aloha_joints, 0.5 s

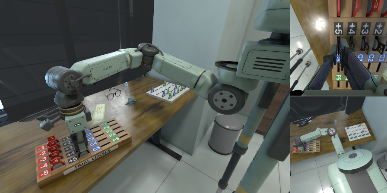R joints 7 106 -93 98 -75 85 19, 612 350 77, 0 0 -100, 94 -33 0, 5. Torso joints 580. Base. Camera 237 523 451, 49 -75 -44, -83 -55 2
[0.129, 1.842, -1.619, 1.707, -1.306, 1.488, 0.324, 0.04, 0.580, 0.000, 0.000, 0.000]

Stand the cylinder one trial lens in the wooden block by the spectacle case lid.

[0.129, 1.841, -1.620, 1.708, -1.308, 1.486, 0.325, 0.15, 0.580, 0.000, 0.000, 0.000]
